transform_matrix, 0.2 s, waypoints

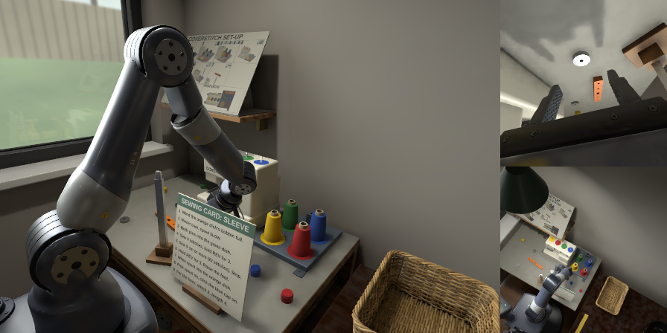R 436 59 73, 0 56 -83, -100 -1 -1, 72. Base. Camera -62 -491 520, 73 59 -33, 64 -77 4
matrix: 0.017 -1.000 0.002 0.436 -0.826 -0.013 0.564 0.059 -0.564 -0.011 -0.826 0.073; gripper: 0.072
base: 0.000 0.000 0.000

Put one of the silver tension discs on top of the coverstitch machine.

matrix: 0.011 -1.000 0.002 0.433 -0.823 -0.009 0.568 0.073 -0.568 -0.008 -0.823 0.047
